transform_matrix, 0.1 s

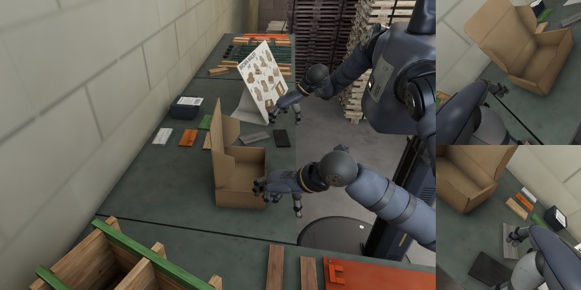R 378 -119 921, 0 0 -100, 99 14 0, 80, tips 15 -1 124, 24 95 125, 6 94 125, -10 40 66, -21 39 60. L 408 362 961, 9 -5 -99, -88 47 -10, 96, tips 15 12 123, 24 -106 124, 7 -106 125, -10 -40 66, -21 -39 59. Base. Camera 454 913 1528, 16 -80 -58, -99 -17 -4
right matrix: -0.140 0.990 0.001 0.378 0.990 0.140 -0.003 -0.119 -0.003 0.001 -1.000 0.921; gripper: 0.080; thumb: 0.015 -0.001 0.124; index: 0.024 0.095 0.125; middle: 0.006 0.094 0.125; ring: -0.010 0.040 0.066; little: -0.021 0.039 0.060
left matrix: -0.472 -0.877 0.092 0.408 -0.882 0.470 -0.046 0.362 -0.003 -0.102 -0.995 0.961; gripper: 0.096; thumb: 0.015 0.012 0.123; index: 0.024 -0.106 0.124; middle: 0.007 -0.106 0.125; ring: -0.010 -0.040 0.066; little: -0.021 -0.039 0.059
base: 0.000 0.000 0.000

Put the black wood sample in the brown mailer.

right matrix: -0.139 0.990 0.001 0.378 0.990 0.139 -0.002 -0.118 -0.003 0.000 -1.000 0.913; gripper: 0.076; thumb: 0.015 0.002 0.124; index: 0.024 0.093 0.125; middle: 0.006 0.092 0.125; ring: -0.010 0.040 0.065
left matrix: -0.472 -0.877 0.091 0.408 -0.882 0.469 -0.046 0.362 -0.003 -0.102 -0.995 0.961; middle: 0.007 -0.107 0.125; ring: -0.010 -0.041 0.066; little: -0.022 -0.039 0.058
